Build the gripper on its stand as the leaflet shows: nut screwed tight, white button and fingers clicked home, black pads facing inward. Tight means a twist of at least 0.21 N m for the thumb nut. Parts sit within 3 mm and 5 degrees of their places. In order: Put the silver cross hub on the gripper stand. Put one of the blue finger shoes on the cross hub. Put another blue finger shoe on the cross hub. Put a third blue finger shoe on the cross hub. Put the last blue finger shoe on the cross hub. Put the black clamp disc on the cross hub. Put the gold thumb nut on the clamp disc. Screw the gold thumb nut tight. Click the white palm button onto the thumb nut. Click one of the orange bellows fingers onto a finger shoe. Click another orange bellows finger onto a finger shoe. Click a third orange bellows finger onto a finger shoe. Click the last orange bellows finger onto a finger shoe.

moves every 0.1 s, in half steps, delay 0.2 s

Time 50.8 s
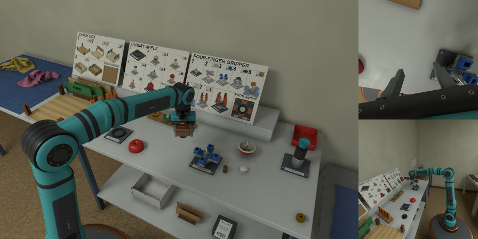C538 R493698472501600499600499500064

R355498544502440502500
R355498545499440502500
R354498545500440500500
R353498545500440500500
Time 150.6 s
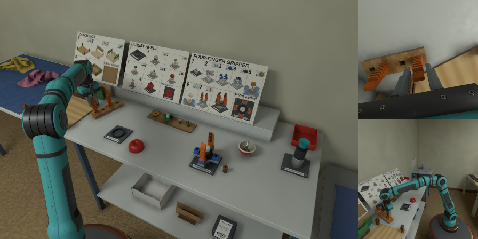C538 R364702550500600500428500431033

hold
hold
hold
R499496499
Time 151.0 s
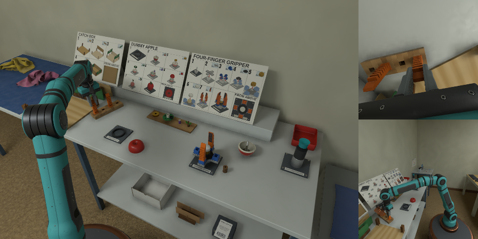C538 R364702550500600500428500431021

R499490499
R499480499
R500470497
R500466497
R501470499
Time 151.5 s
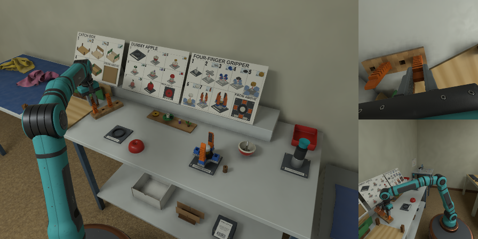C538 R364701550500600500428500431021

R500478500
R500486500
hold
R500496497
